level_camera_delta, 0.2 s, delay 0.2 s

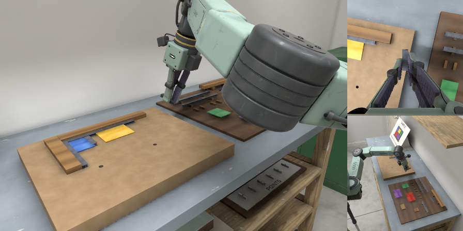R -17 218 669, -30 94 18, 63 6 78, 11. Base. Camera 313, -1 39 92, 100 3 0

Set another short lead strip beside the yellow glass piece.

R444505435488517507489 B500500500
